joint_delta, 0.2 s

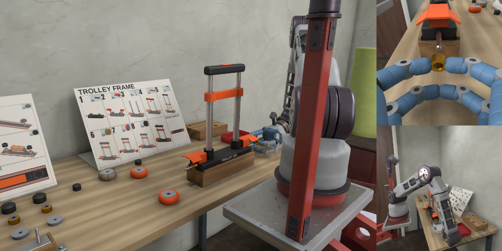R joints 55 58 104 32 89 -80, 607 -201 39, -1 96 -29, 100 1 0, 12, tips 18 -15 130, 18 14 131, -18 6 130, -18 -6 130. Torso joints 343. Base. Camera 14 660 426, 72 -63 -28, -66 -75 0

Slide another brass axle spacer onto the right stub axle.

R494498515509493494488t500505497i500491495m500493496r500507496 B500500500
